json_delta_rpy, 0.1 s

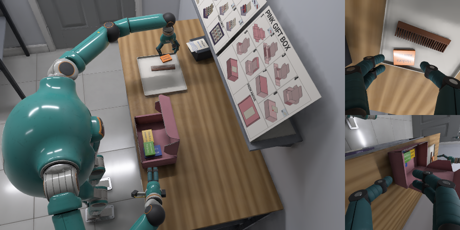R 357 -215 964, 11 77 -62, 10 61 78, 39, tips 0 -29 145, 12 27 147, -12 28 146. L 580 519 894, 3 1 -100, -98 -21 -3, 70, tips 0 44 146, 12 -43 147, -12 -43 147. Base. Camera 282 -591 2120, 16 49 -86, 97 -22 7

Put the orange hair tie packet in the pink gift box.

{"left": {"position": {"x": 0.2, "y": 0.4, "z": -5.5}, "rotation": {"roll": 0.3, "pitch": 0.3, "yaw": 0.5}, "grip": 0.56}}
